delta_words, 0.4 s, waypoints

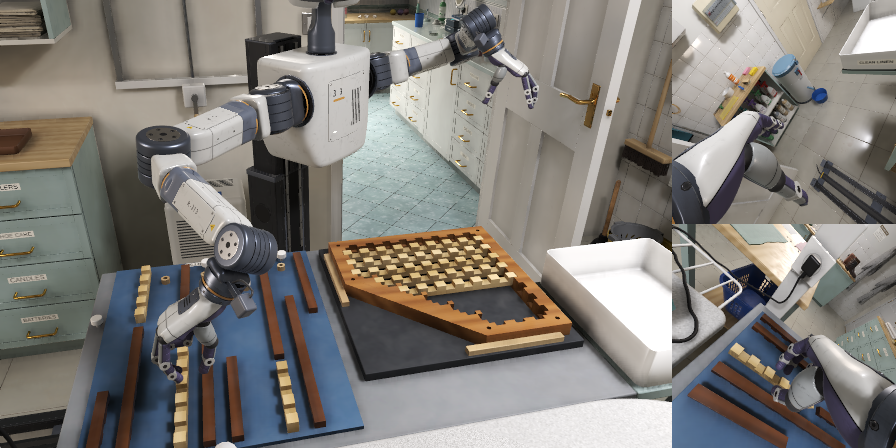R -226 620 659, 0 100 1, -96 0 -28, 24, tips 15 27 124, 24 66 125, 6 66 125, -9 40 66, -21 39 59. L 465 421 1464, 0 100 0, -95 1 31, 96, tips 15 12 123, 21 -106 124, 4 -106 125, -13 -107 122, -28 -104 102. Base. Camera 700, 0 48 88, 100 -1 0

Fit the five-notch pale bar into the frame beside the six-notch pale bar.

R left 19 down 25 near 12 cw 3 open 1t500500500i500500500m500500500r500500500l500500500 L right 0 B500500500
